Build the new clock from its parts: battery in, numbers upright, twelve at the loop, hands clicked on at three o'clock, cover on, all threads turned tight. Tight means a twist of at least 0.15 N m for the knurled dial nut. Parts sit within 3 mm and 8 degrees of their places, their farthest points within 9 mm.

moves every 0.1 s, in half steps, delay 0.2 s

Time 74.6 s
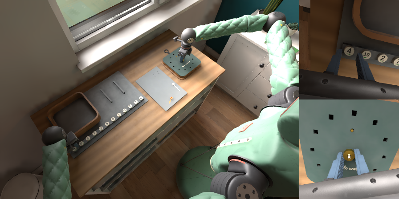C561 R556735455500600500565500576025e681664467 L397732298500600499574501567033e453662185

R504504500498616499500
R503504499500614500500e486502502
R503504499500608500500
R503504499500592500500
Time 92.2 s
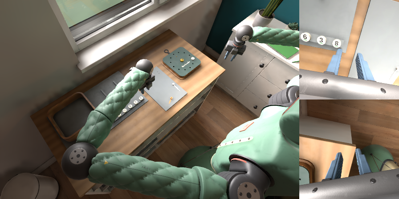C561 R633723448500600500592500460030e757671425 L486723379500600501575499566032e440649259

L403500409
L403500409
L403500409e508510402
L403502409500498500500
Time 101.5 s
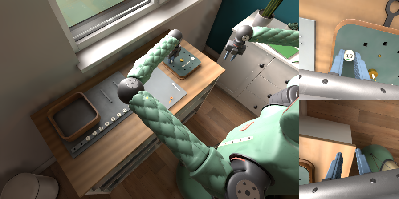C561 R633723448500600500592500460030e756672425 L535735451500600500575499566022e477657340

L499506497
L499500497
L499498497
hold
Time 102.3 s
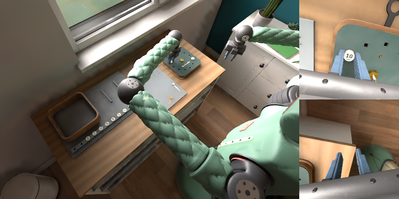C561 R633723449500600500592500460030e756672425 L535735451500600500576499566022e477657340

hold
hold
hold
L500476496
L495456491
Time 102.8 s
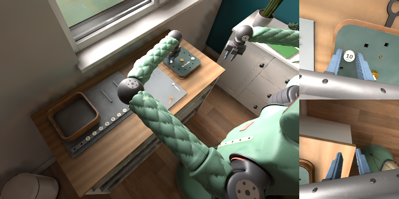C561 R633723449500600500592500460030e757672425 L535735451500600500576500566032e477657340

L472442465
L447444434500498500500
L426454413
L419468403
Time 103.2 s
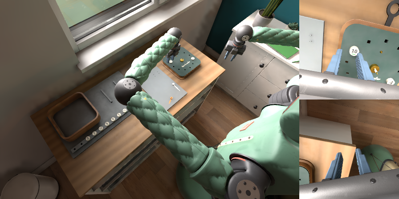C561 R633723449500600500592500460030e756672425 L530726445500600500575500566032e472652333

L416478400e439486408
L418482401
L414486399
L415492397
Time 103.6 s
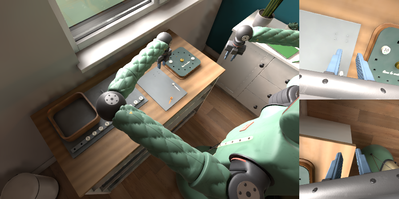C561 R633723449500600500592500460030e757671425 L512721426500600501575499566032e458647312

L414494399
L416494400e461502398
L416494400e467500399
L416494400e472500394
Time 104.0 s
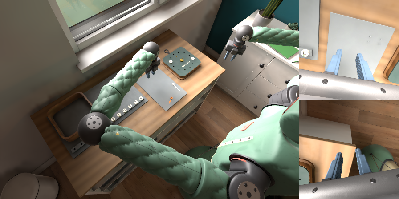C561 R633723448500600500592500460030e757671425 L495720405500600501575499566032e447647289

L416498400
L415498397
L417498398
L413500398
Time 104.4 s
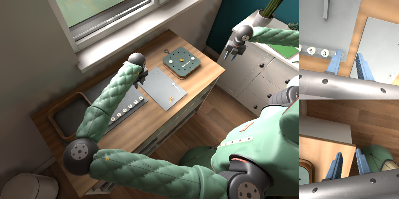C561 R633723448500600500592500460030e757672425 L477720385500600501575499566032e441648265

L418502401e495510401
L413502398499498502500e499508396
L416500400e503512402
L415502397e507518400
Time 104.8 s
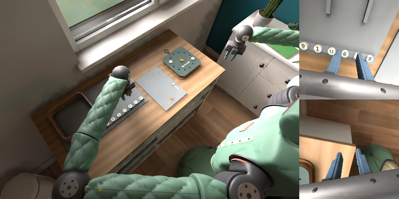C561 R633723448500600500592500460030e757672425 L459720365500600500575500567032e439650241

L416504400e510516406
L416506400e514514412
L415508402
L414512399
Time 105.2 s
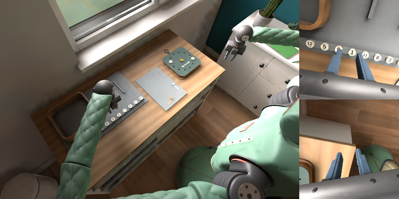C561 R633723448500600500592500460030e757671425 L442721345500600500574500567032e441653219

L418514401
L416520400e522518429
L424526408e520514443
L432532418
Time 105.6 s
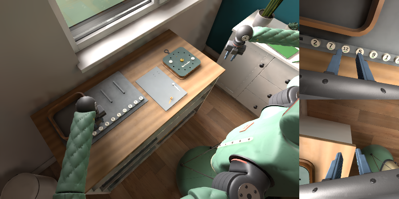C561 R633723448500600500592500460030e757672425 L424725325500600500574500567032e446657201

L451536440
L473532468
L491520487
L498506495500498500500
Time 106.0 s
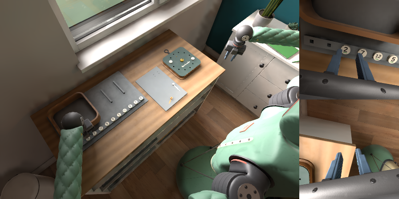C561 R633723448500600500592500460030e757672425 L413732313500600500574500567032e449660192

hold
L503496499
hold
hold
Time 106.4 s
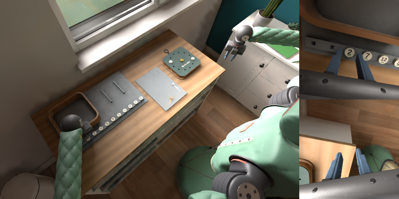C561 R632723448500600500592500460030e757672425 L413733312500600500574500567032e449661192

L502498501
hold
L502498501
hold
hold
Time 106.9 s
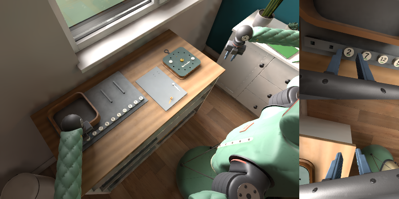C561 R632723448500600500592500460030e757672425 L413733312500600500574500567032e449661192

hold
L501508498500502500500
L499518497
L499518497
L499510497
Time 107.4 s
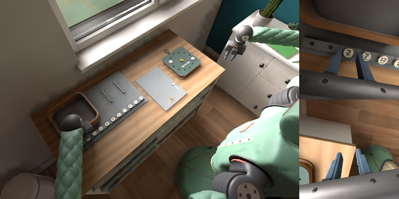C561 R633723448500600500592500460030e757672425 L413735312500600500574500567032e449661193

hold
hold
L501496498500500500467
hold
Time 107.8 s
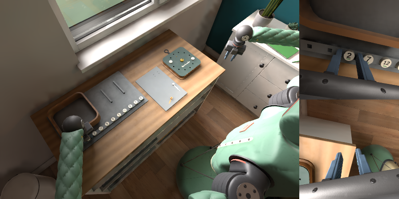C561 R632723448500600500592500460030e757672425 L413737312500600500574500567032e449662193

hold
hold
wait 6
L503476499
L508456506
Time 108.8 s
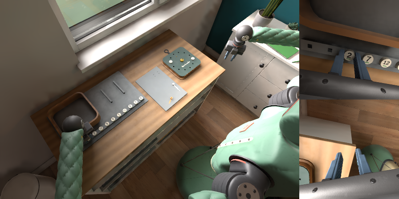C561 R632723448500600500592500460030e757672425 L413737312500600500574500567022e449662193

L534446536e489478528
L563452569e479474554
L582462590e474476572
L589472598e471482586
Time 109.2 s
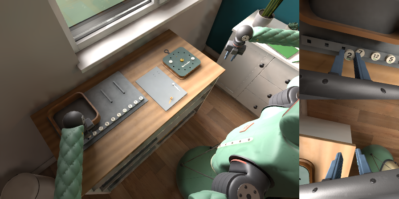C561 R633723448500600500592500460030e757671425 L419728319500600500574500567022e447658197

L590480596e473484593
L590484596e475484592
L588486596e477484602
L588488596e480486605
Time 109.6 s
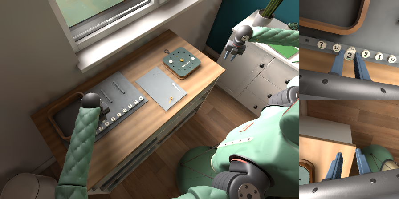C561 R632723449500600500592500460030e757672425 L437724339500600500574500567022e442654214

L588490596e484488611
L592492597500502500500e488488618
L590492596e492492622
L588492596e498490620
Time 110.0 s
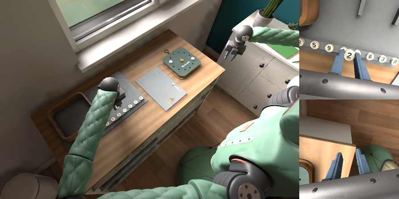C561 R633723449500600500592500460030e757672425 L456722360500600500575501566022e439651236

L590492596e503492627
L591492599e509496629
L591494599e514496628
L590496596e520500628
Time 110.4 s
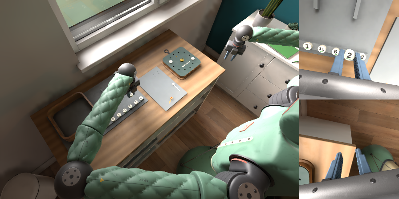C561 R633723449500600500592500460030e757671425 L475721380500600499575501566022e440648260

L590494596e526500626
L588496596e533498625
L590496596
L590494596
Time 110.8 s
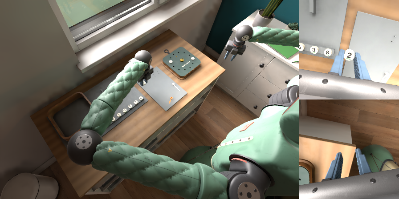C561 R633723449500600500592500460030e757671425 L494721400500600499575501566022e446647285

L588494596
L588496596
L592498597
L590498596e568510615
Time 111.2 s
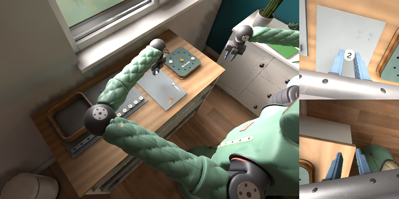C561 R633723449500600500592500460030e757672425 L512720421500600499575501566022e456647309

L588500596e574508611
L590500596
L590504596
L590506596
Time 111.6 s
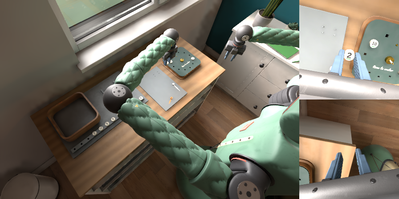C561 R633723449500600500592500460030e757671425 L531721441500600499575501566022e471648331

L590510596
L586512595
L583520591
L575528581502502501500
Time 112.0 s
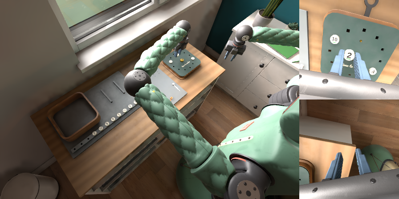C561 R633723449500600500592500460030e756671425 L550723461500600499575501566022e490652351

L553532557
L530532531
L507520510
hold
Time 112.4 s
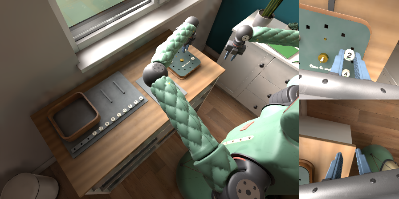C561 R633723449500600500592500460030e756671425 L562730474500600499575501566022e505658362

L499496497
hold
hold
L501498498
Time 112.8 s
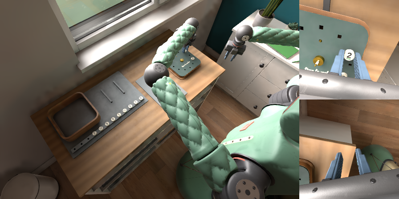C561 R633723448500600500592500460030e756671425 L562731474500600500576500566022e505658362

L501502498
L499510497
L499518497
L499520497
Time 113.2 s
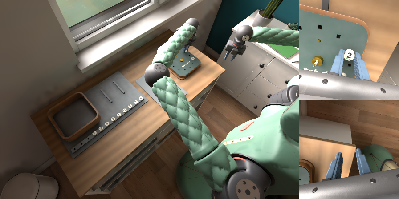C561 R633723449500600500592500460030e756671425 L562733475500600500576500565022e506659362

L501520498
L501518498
L499510497
L499504497
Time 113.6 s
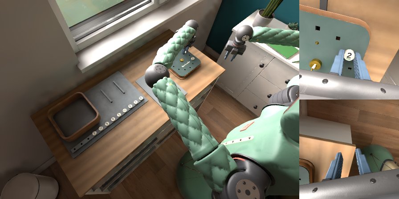C561 R633723448500600500592500460030e756671425 L562735475500600500576500566022e506661362

L499498497
hold
hold
hold
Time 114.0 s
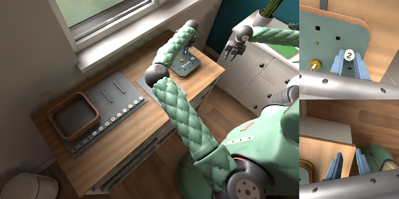C561 R633723449500600500592500460030e756671425 L562735475500600500576501565022e506660362

L502498496502498501510
hold
hold
hold
hold
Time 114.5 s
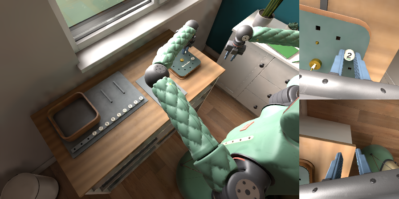C561 R633723449500600500592500460030e756671425 L562735475499600500575500566033e506660362

hold
hold
L499496497
L497494497
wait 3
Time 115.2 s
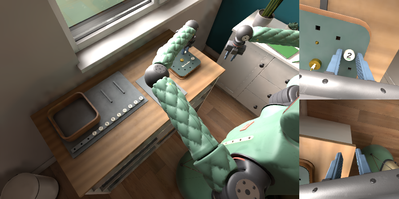C561 R633723449500600500592500460030e756671425 L562735475499600500575500566032e505660362

L498476495
L492454488
L466444458
L439448428
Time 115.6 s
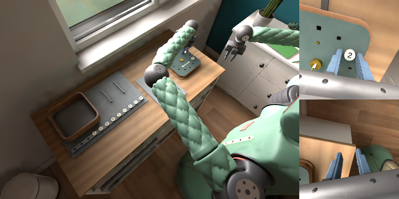C561 R633723449500600500592500460030e756671425 L562732474499600500575500566032e504658361

L414458405
L412472400
L409482396
L410488395498500499500
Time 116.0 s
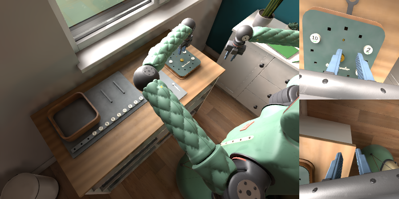C561 R632723448500600500592500460030e756671425 L549723460499600501575500566032e485651347

L410490395e420492410
L408492394e424492406
L409494396e430498404
L407496396e435500402
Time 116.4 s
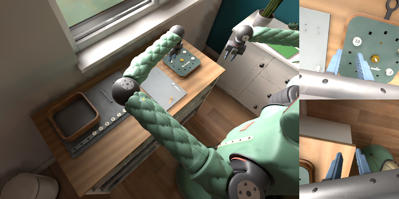C561 R633723449500600500592500460030e757671425 L530721439499600501575500566032e467647327

L407496396
L410498395
L410498395
L409500396
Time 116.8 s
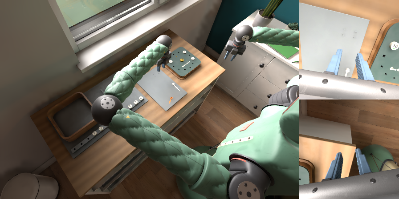C561 R633723448500600500592500460030e757672425 L511721419500600501575500566032e453647303

L409500396e461506389
L411500397e467506390
L410500395500498500500e472508388
L412502395e477514388
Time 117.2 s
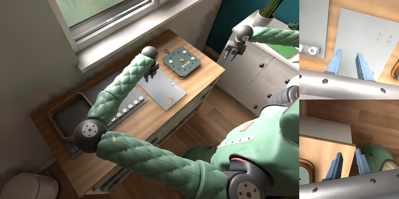C561 R633723448500600500592500460030e757672425 L492721398500600500575500566032e444647279

L409502396e483512389
L409502396e488512387
L411504397e494514389
L410504395e498516389
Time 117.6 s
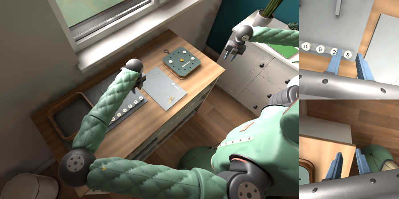C561 R633723448500600500592500460030e757672425 L473722377500600501574500567032e440649253

L411504397e503516393
L411504397e507518398
L412508400e511518404
L411510397e515520406
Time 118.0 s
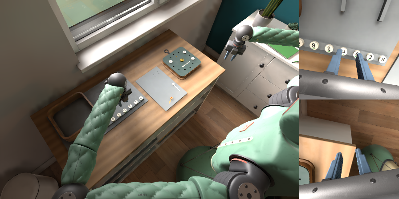C561 R633723448500600500592500460030e757671425 L455723357500600501574500567032e440652229

L411512397e518522409
L411514397e520518419
L414522401e521516426
L424526412
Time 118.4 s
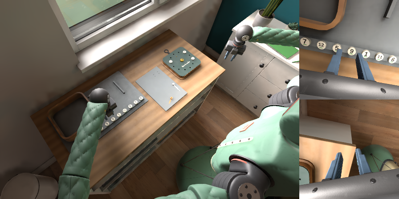C561 R633723449500600500592500460030e757671425 L436726336500600501575500567032e444656208

L442530434
L467528461
L486518483
hold
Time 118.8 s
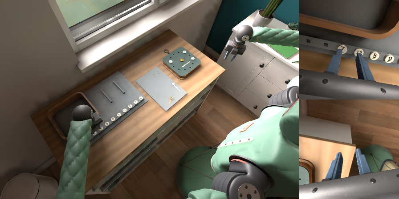C561 R633723448500600500592500460030e757672425 L422732321500600501575500567032e447659198

hold
L503496499500498500500
hold
L501498498
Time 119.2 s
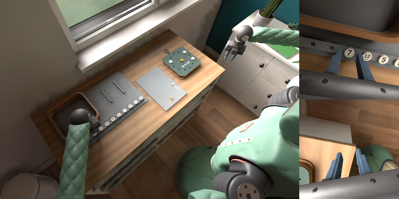C561 R632723448500600500592500460030e757672425 L421734319500600500574500567032e447660197

hold
hold
hold
L502498501
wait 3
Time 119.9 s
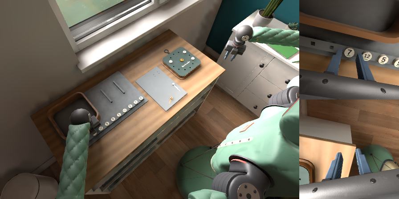C561 R633723448500600500592500460030e757672425 L421734320500600500574500567032e447660197

L499508497500502500500
L499518497
L499518497
L501508498
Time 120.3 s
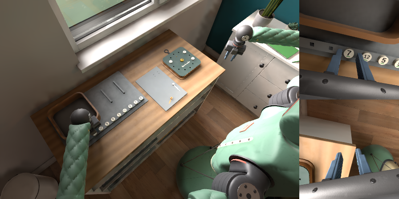C561 R633723448500600500592500460030e757672425 L421736320500600500575500567032e447661197

L501502498
hold
L501498498500500500467
hold
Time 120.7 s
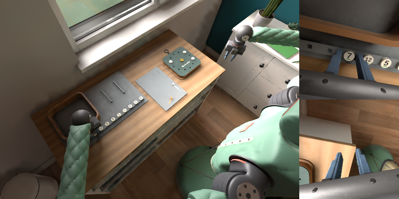C561 R633723448500600500592500460030e757672425 L420737320500600500575500567032e447661198

hold
hold
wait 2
L503476499
L510456507
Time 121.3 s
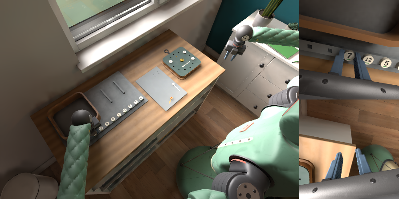C561 R633723448500600500592500460030e757672425 L420737320500600500575500567022e447661198

L539446531
L570450559e483478552
L594462578e477474573
L602472584e476476586
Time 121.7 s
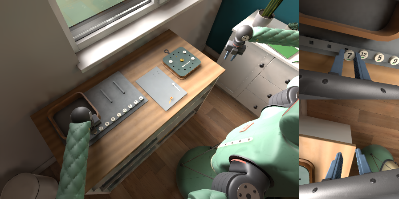C561 R633723448500600500592500460030e757672425 L425729324500600500574500567022e446658201

L602482584e477482588
L602486584e479484594
L604488585e481484604
L606490586
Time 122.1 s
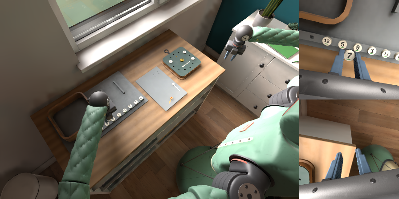C561 R633723449500600500592500460030e757671425 L446724341500600500574500567022e442653218

L602490584
L602494584e491488615
L604494585500502500500
L602494584
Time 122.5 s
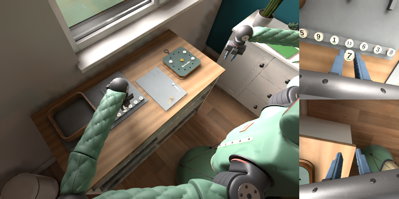C561 R633723449500600500592500460030e757672425 L467723359500600500574500567022e439650240

L604496585e507496629
L600496584e513494625
L600496584e520494628
L600498584e527498629
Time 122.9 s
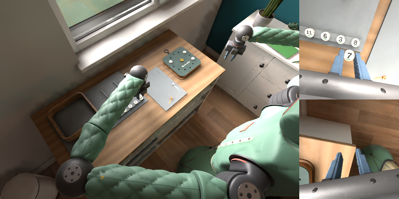C561 R633723449500600500592500460030e757671425 L489722377499600499575501566022e441648265

L602496584e533498630
L606498586e540502633
L602500584e546504629
L602502584e551508625
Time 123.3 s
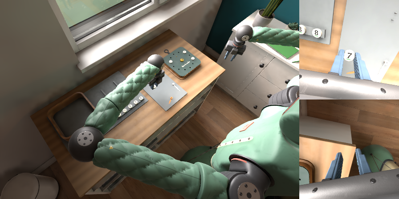C561 R633723449500600500592500460030e757672425 L510722394500600499575501566022e448646291

L602502584503502499500e558512623
L602504584e562514619
L601506582e568512615
L601510582
